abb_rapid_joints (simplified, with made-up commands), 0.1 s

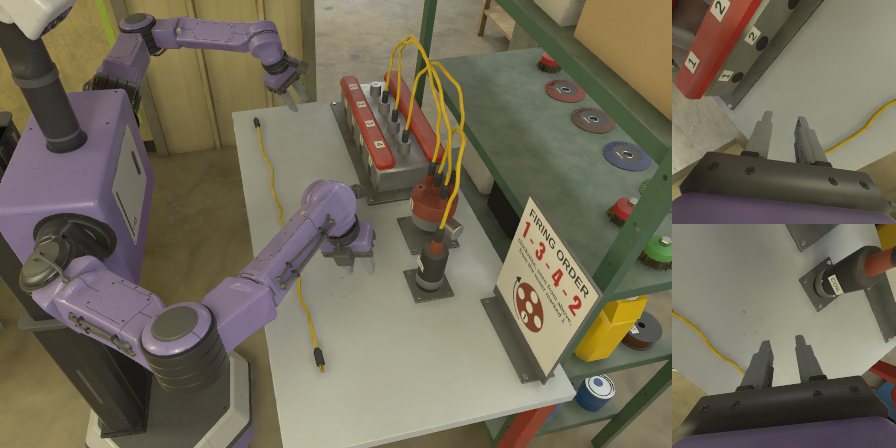R joints 110 47 73 105 66 84 -37, 557 -164 128, 31 8 -95, 90 -34 26, 33. L joints 154 90 31 117 51 93 -52, 485 428 125, 36 8 -93, -72 -60 -34, 33. Torso joints 730. Base. Camera 416 -791 935, 10 68 -73, 99 -14 1
T_ROB_R: MoveAbsJ [110.2,46.6,72.6,104.7,65.7,83.8,-36.7], v10, fine, tool0;
T_ROB_R: g_MoveTo 32.9;
T_ROB_L: MoveAbsJ [154.4,90.1,31.2,116.9,50.5,93.4,-52.0], v10, fine, tool0;
T_ROB_L: g_MoveTo 32.7;
Set_torso [730.4];
Set_base [0.0,0.0,0.0];

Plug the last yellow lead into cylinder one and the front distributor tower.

T_ROB_R: MoveAbsJ [114.1,46.5,67.4,107.1,65.1,91.2,-46.3], v300, fine, tool0;
T_ROB_L: MoveAbsJ [154.2,92.2,32.1,118.4,43.2,107.7,-68.4], v150, fine, tool0;
